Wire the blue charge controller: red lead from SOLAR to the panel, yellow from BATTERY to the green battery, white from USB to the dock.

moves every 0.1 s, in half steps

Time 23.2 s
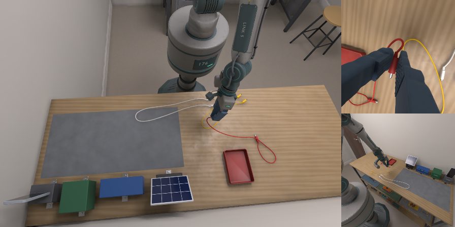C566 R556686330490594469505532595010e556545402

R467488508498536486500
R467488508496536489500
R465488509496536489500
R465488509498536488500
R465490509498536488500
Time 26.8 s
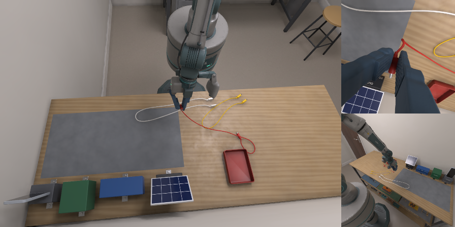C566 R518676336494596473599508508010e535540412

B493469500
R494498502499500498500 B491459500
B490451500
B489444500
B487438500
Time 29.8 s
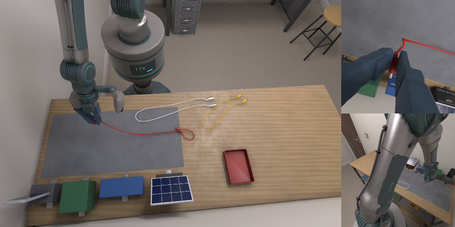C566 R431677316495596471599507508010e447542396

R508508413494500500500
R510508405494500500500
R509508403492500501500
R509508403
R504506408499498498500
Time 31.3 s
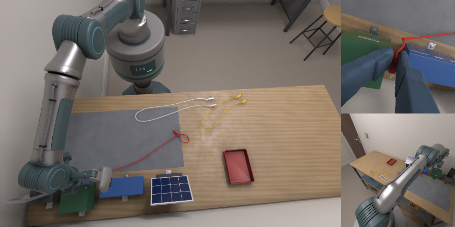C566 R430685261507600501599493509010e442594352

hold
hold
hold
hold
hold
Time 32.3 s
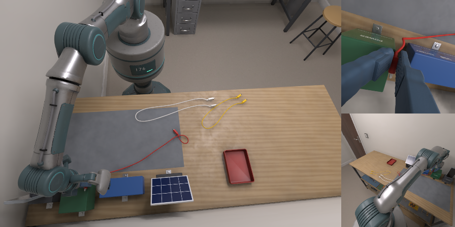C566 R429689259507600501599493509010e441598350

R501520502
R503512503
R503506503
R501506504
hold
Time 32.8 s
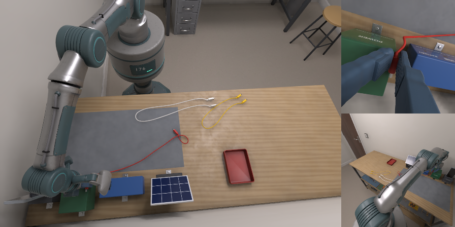C566 R429692259507600500599493509010e440600349

hold
hold
R501496504
hold
hold
hold
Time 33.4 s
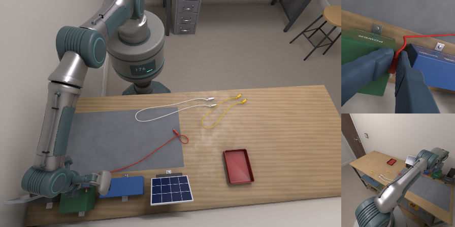C566 R429692259507600501599493509010e440601349

R501496504498500501504
R501498504
R502502506500500500500
R502504506
R501504504
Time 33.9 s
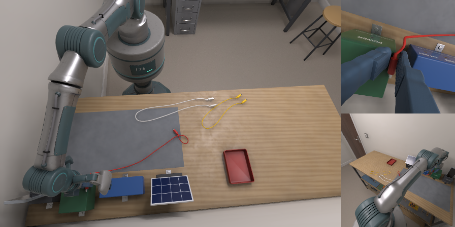C566 R429692259507600500599493509014e440600349

R503502503500500500497
R503504503
hold
hold
hold
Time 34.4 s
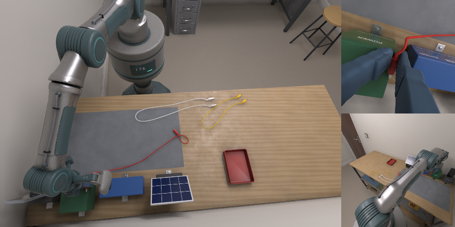C566 R429693259506600500599494509011e440601349

R503502503499500498500
hold
hold
hold
hold
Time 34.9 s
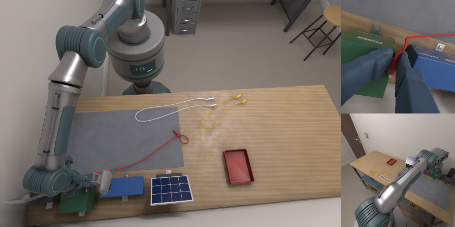C566 R429693259507600500599493509011e440601349

hold
hold
R503502503500500500494
R503502503500500500494
R503502503500500500494
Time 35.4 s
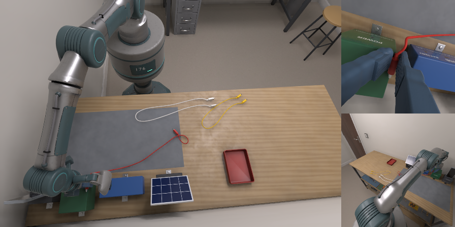C566 R429693259507600500599493508011e440601349

hold
hold
hold
hold
hold
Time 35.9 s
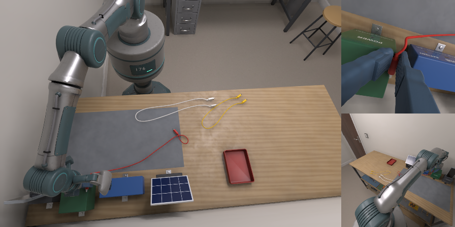C566 R429693259506600500599494508010e440601349

hold
hold
hold
hold
R502494506
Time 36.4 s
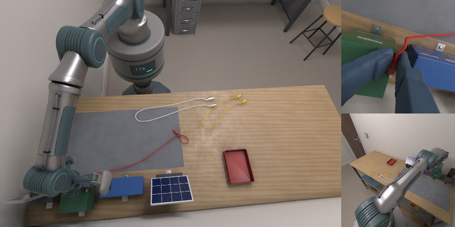C566 R429693259506600500599494508010e440601349

R504488507
R512476513497500499500
R524470522497500497500
R543470537495500497500
R560480550494500495500
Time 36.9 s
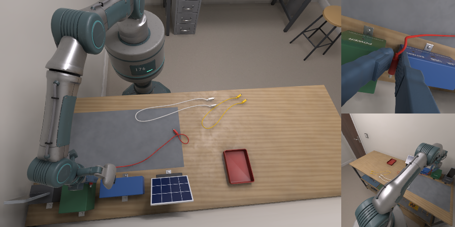C566 R435688264508600497599492509010e442590353

R573488559494498494500
R576496562494498494500
R576504555496500495500
R574514548501500496500
R570524535506500494500
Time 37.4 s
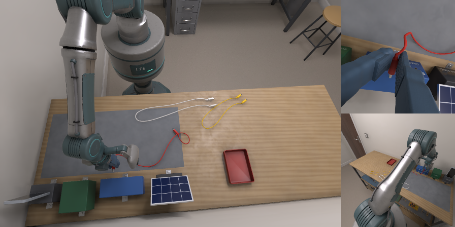C566 R454690278513599495599488509010e451573361

R567532527509500495500
R566536523511498494500
R565536519511498494500
R555536514509500495500
R540534508506500498500
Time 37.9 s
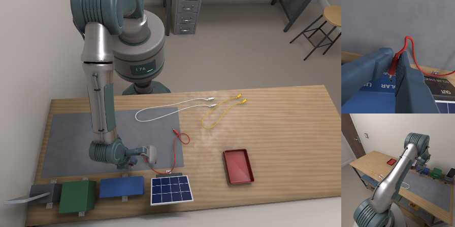C566 R470700282517599504598483509010e458578358

R525530500504500499500
R513526494
R506520494
R503510495
R502502499
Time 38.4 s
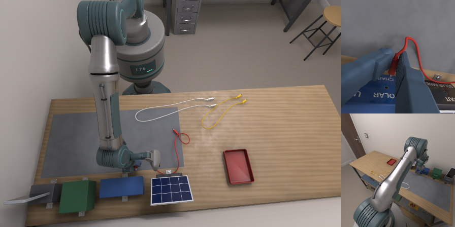C566 R472706281517598505598483508010e459584354

hold
hold
R500496500
R501498497
R501498496
R500496494501498502500
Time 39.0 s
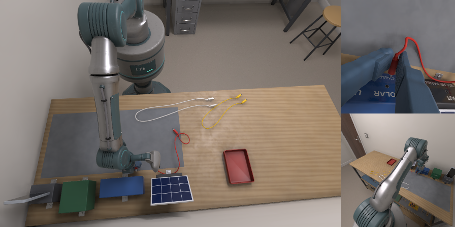C566 R472706280517598505598483509010e459585354

R500496494
R502498493
R504498492
R503498491
R501496491
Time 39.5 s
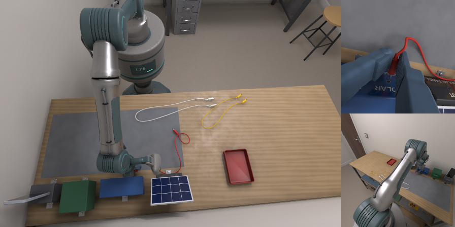C566 R473706277516599505598483509010e460588353

R501496491
R501496491
R501498491
R502498493
R501496491
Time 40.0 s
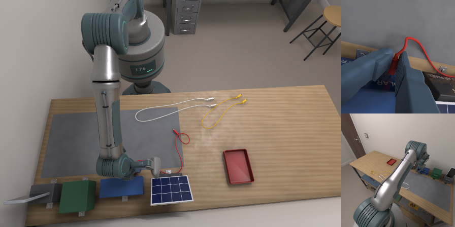C566 R473706274516598506598483509010e460590351

R503496491
R502496487
R501496485
R501496483
R502496480
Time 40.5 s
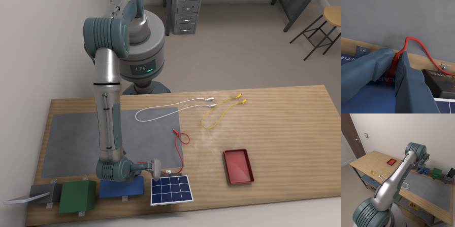C566 R473706272516598506598483509010e460594350

R502494480
R501496502498500501500
R501496502497500499500
hold
hold
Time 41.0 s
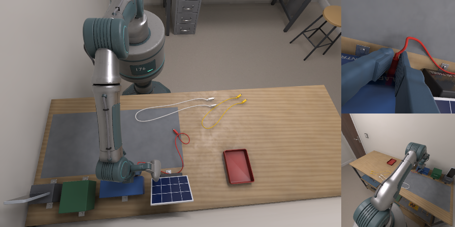C566 R473706272517598506598483509010e460593350

hold
hold
R499494498
hold
R501494496
hold
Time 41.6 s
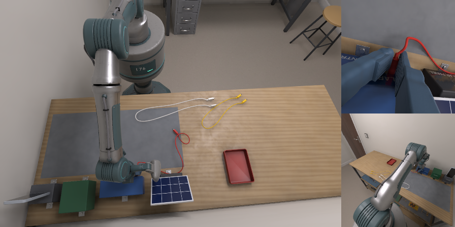C566 R473706272517598507598483509010e460594350

R501496502
R500496506
hold
hold
hold
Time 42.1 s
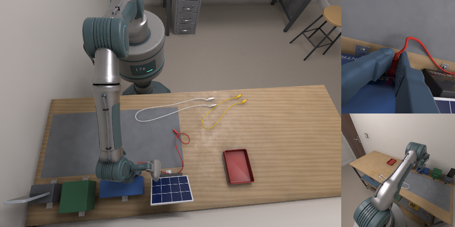C566 R473706272517598506598483509010e460593350

hold
R501496504
hold
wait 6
R501496504500500500516
hold
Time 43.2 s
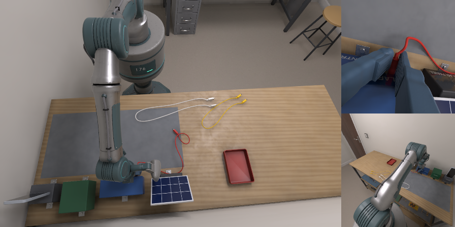C566 R473706272517598506598483509013e460593350

hold
R501498502
hold
R499496504
R500494506
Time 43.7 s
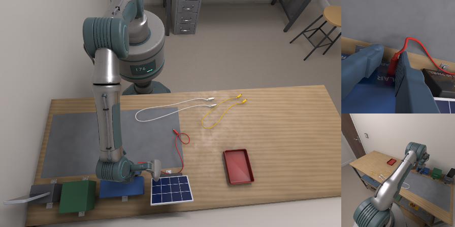C566 R473706272517598506598483509026e460593350

R502490506
R504486505
R504474505
R502460512
R500444525
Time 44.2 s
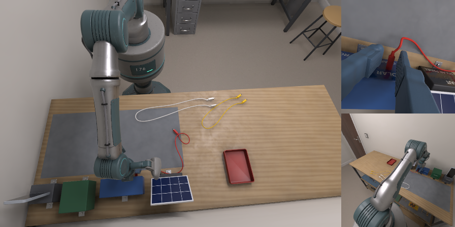C566 R473700274517598506598483509026e460589352

R496436541
R497434556498498501500
R497440564498494501500
R504452558497486499500
R508468544496476499500
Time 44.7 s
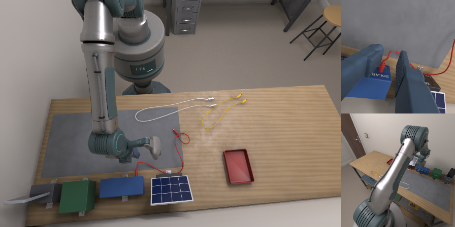C566 R473685287517598504597483516026e460570363

R514484531494468500500
R519492521492464501500
R521496519492462501500
R520496517489462499500
R519498519489462499500
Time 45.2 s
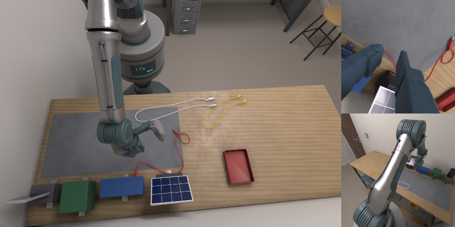C566 R477684292516599501586486549026e462564368

R521496519490462501500
R521496519490462501500
R520496517492462501500
R518496517492462501500
R520496517490462501500
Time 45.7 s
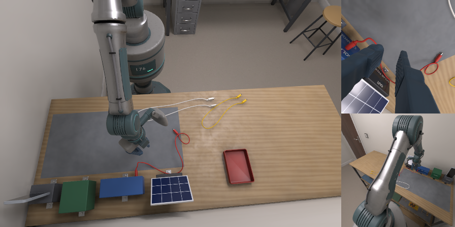C566 R482684296515599498564492577026e465561371

R521496519490462503500
R521498519490464503500
R520498517490464503500
R520496517490462503500
R519496519490462503500
